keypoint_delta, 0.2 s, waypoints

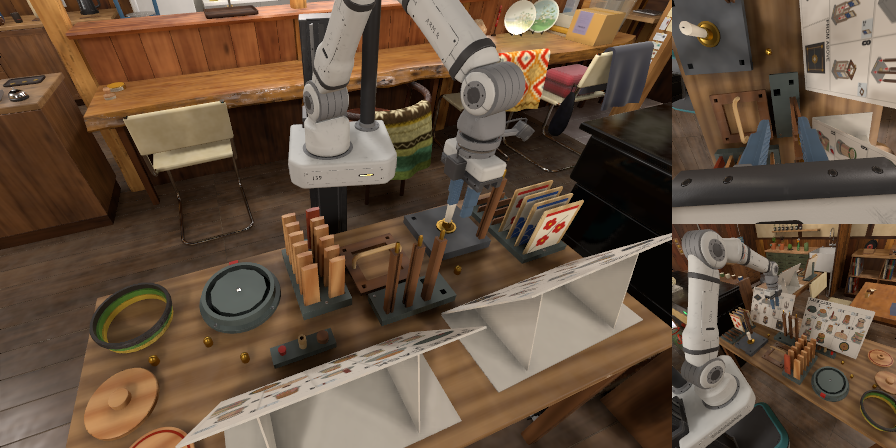R 235 412 510, 1 100 0, 34 0 -94, 32. Base. Camera 693, -1 67 74, 100 2 0

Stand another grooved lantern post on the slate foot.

R473510471497500500498500500 B500500500
